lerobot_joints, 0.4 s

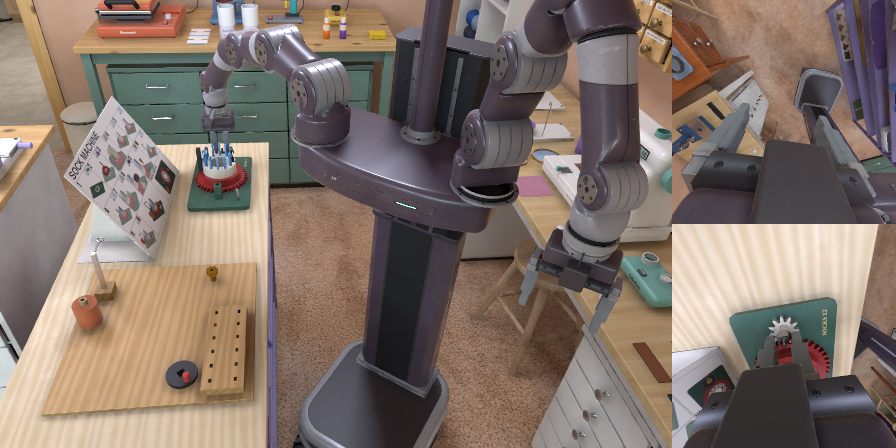R joints 111 77 18 39 0 47 31, -130 -685 893, 0 0 -100, -62 78 1, 23. L joints 43 13 3 130 0 33 -43, 271 387 1154, 0 0 -100, 0 -100 0, 94. Torso joints 866. Base. Camera 924 372 1738, -68 -40 -62, -53 85 3
{"right_j1.pos": 110.8, "right_j2.pos": 76.9, "right_j3.pos": 17.7, "right_j4.pos": 38.8, "right_j5.pos": -0.4, "right_j6.pos": 46.7, "right_j7.pos": 30.9, "right_grip.pos": 25, "left_j1.pos": 43.3, "left_j2.pos": 13.4, "left_j3.pos": 3.2, "left_j4.pos": 130.4, "left_j5.pos": 0.0, "left_j6.pos": 33.0, "left_j7.pos": -43.3, "left_grip.pos": 100, "t1.pos": 865.7, "forward.pos": 0.0, "left.pos": 0.0, "turn_left.pos": 0.0}

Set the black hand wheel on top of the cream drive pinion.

{"right_j1.pos": 108.9, "right_j2.pos": 57.1, "right_j3.pos": 25.6, "right_j4.pos": 53.8, "right_j5.pos": -0.4, "right_j6.pos": 43.4, "right_j7.pos": 23.9, "right_grip.pos": 25, "left_j1.pos": 43.4, "left_j2.pos": 13.5, "left_j3.pos": 3.2, "left_j4.pos": 130.3, "left_j5.pos": 0.0, "left_j6.pos": 33.1, "left_j7.pos": -43.4, "left_grip.pos": 100, "t1.pos": 865.7, "forward.pos": 0.0, "left.pos": 0.0, "turn_left.pos": 0.0}
